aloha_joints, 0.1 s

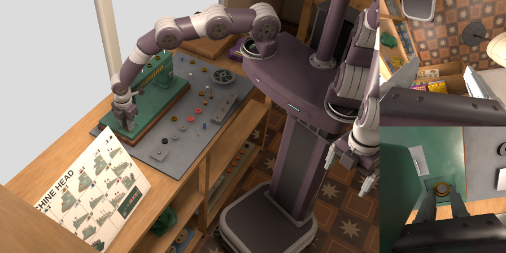R joints 30 84 3 57 -1 35 -49, 501 -441 79, 0 -1 -100, -33 94 -1, 30. L joints 36 -6 23 115 0 48 -36, 294 359 432, 0 0 -100, 0 100 0, 94. Torso joints 938. Base. Camera 946 574 1230, -41 -54 -73, -79 61 -1
[0.634, -0.096, 0.393, 2.009, 0.001, 0.836, -0.635, 1.00, 0.518, 1.466, 0.050, 0.999, -0.009, 0.618, -0.851, 0.32, 0.938, 0.000, 0.000, 0.000]

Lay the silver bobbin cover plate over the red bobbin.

[0.635, -0.096, 0.393, 2.009, 0.001, 0.836, -0.636, 1.00, 0.499, 1.402, 0.078, 1.072, -0.010, 0.581, -0.831, 0.32, 0.938, 0.000, 0.000, 0.000]
